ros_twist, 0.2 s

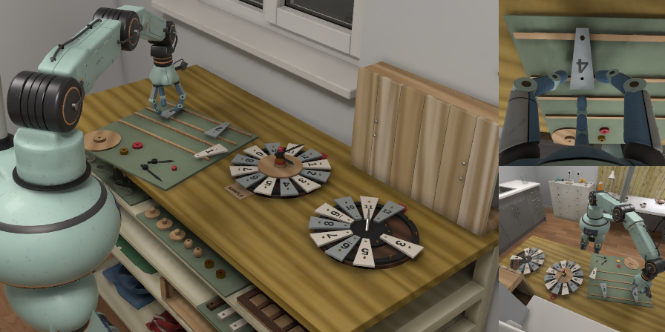R 528 452 44, 0 0 -100, -27 -96 0, 50, tips 0 -34 146, 28 16 146, -29 17 146. Base. Camera -423 -1251 974, 52 69 -51, 80 -60 0

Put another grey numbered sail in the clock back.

twist: {linear: {x: 0.001, y: 0.000, z: -0.005}, angular: {x: 0.00, y: 0.00, z: 0.00}}
gripper: {position: 0.050}
thumb: {thumb_x: 0.000, thumb_y: 0.000, thumb_z: 0.000}
index: {index_x: 0.000, index_y: 0.000, index_z: 0.000}
middle: {middle_x: 0.000, middle_y: 0.000, middle_z: 0.000}
cmd_vel: {linear: {x: 0.000, y: 0.000}, angular: {z: 0.00}}
